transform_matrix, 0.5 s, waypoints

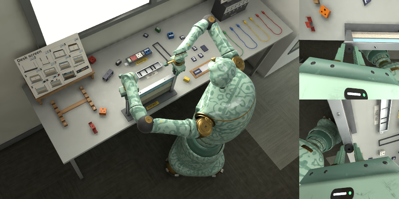R 391 -105 1004, -1 -1 -100, 88 -48 0, 26. L 551 218 1008, 0 0 -100, -62 -78 1, 26. Base. Camera 117 964 2642, 17 -43 -88, -86 -50 8
right matrix: 0.480 0.877 -0.007 0.391 0.877 -0.480 -0.008 -0.105 -0.010 -0.003 -1.000 1.004; gripper: 0.026
left matrix: 0.783 -0.622 -0.002 0.551 -0.622 -0.783 -0.005 0.218 0.001 0.005 -1.000 1.008; gripper: 0.026
base: 0.000 0.000 0.000

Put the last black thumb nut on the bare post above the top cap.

right matrix: 0.998 0.066 -0.002 0.392 0.066 -0.998 -0.004 -0.105 -0.003 0.004 -1.000 1.003; gripper: 0.016
left matrix: -0.042 -0.999 0.000 0.553 -0.999 0.042 -0.007 0.217 0.007 -0.001 -1.000 1.006; gripper: 0.016
